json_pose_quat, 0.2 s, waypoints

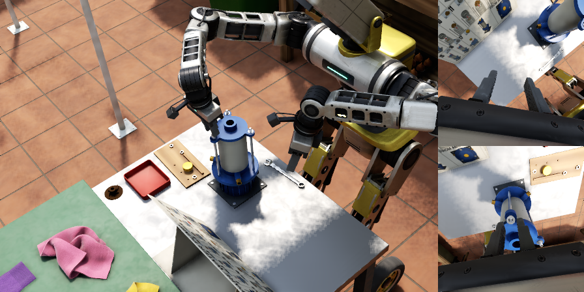R 455 -151 300, -17 0 -98, -1 -100 0, 22. L 388 114 337, 15 -21 -97, -80 -59 0, 50. Base. Camera 1080 853 1438, -38 -59 -71, -78 62 -10
{"right": {"position": [0.455, -0.151, 0.300], "rotation": [0.001, -0.996, 0.005, 0.087], "gripper": 0.022}, "left": {"position": [0.388, 0.114, 0.337], "rotation": [0.058, 0.885, -0.447, 0.116], "gripper": 0.050}, "base": [0.000, 0.000, 0.000]}

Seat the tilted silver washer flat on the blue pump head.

{"right": {"position": [0.455, -0.150, 0.284], "rotation": [0.001, -0.996, -0.002, 0.087]}, "left": {"rotation": [0.057, 0.885, -0.448, 0.117]}, "base": [-0.001, 0.000, 0.000]}
